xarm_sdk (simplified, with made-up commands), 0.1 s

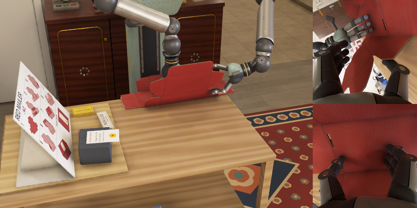R 484 -25 19, 0 1 -100, 1 100 1, 100, tips 0 -60 145, 23 58 147, 0 59 146, -23 58 146. L 549 126 86, -16 -94 -31, 50 19 -84, 77, tips 0 47 145, 23 -48 147, 0 -48 147, -23 -48 147. Base. Camera 2059 -471 934, -84 20 -51, 24 97 -2
right.set_servo_cartesian([483.6, -24.7, 19.5, 179.6, 0.0, 179.5])
right.set_gripper_position(677)
right.move_thumb(0.0, -59.7, 145.0)
right.move_index(23.0, 58.0, 146.7)
right.move_middle(0.0, 58.5, 146.5)
right.move_ring(-23.0, 58.4, 146.5)
left.set_servo_cartesian([549.3, 126.5, 86.3, -110.0, 26.2, 161.4])
left.set_gripper_position(521)
left.move_thumb(0.0, 47.3, 145.1)
left.move_index(23.0, -47.9, 146.7)
left.move_middle(0.0, -47.7, 146.8)
left.move_ring(-23.0, -47.7, 146.8)
base.move(0.0, 0.0, 0.0)

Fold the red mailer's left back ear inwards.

right.set_servo_cartesian([483.7, -26.3, 11.0, 179.7, 0.4, 178.9])
right.set_gripper_position(674)
right.move_thumb(0.0, -59.6, 145.0)
right.move_index(23.0, 58.7, 147.3)
right.move_middle(0.0, 58.4, 146.8)
right.move_ring(-23.0, 58.5, 146.5)
left.set_servo_cartesian([570.1, 144.1, 76.2, -109.8, 17.4, 169.2])
left.set_gripper_position(518)
left.move_thumb(0.0, 46.6, 145.1)
left.move_index(23.0, -48.2, 146.7)
left.move_middle(0.0, -48.1, 146.8)
left.move_ring(-23.0, -48.1, 146.8)
base.move(0.1, 0.0, 0.0)
